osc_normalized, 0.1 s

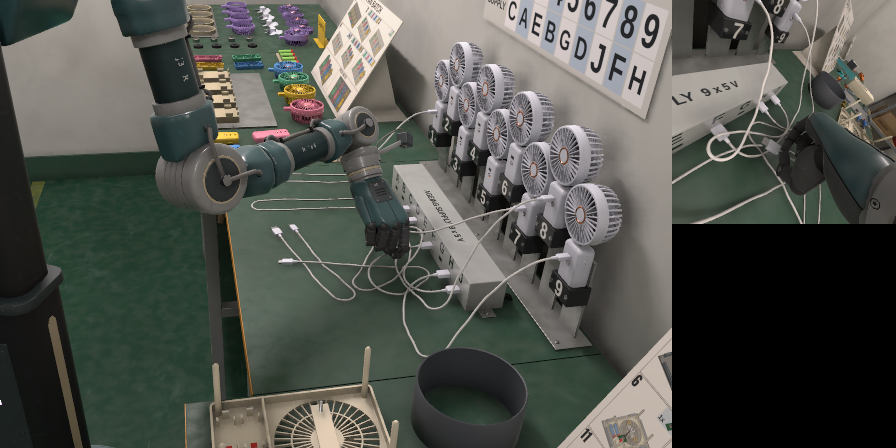R 245 -494 835, -3 -3 -100, -73 -68 4, 0, tips 17 42 107, 19 56 109, 7 45 62, -10 43 56, -22 42 51. Base. Camera -738 -602 1470, 85 17 -51, 22 -97 4

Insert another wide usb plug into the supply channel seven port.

[0.041, -0.071, -0.028, 0.003, 0.002, -0.145, 1.00, 0.000, 0.000, 0.000, 0.000, 0.000, 0.000, 0.000, 0.000, 0.000, 0.000, 0.000, 0.000, 0.000, 0.000, 0.000, 0.000, 0.000, 0.000]
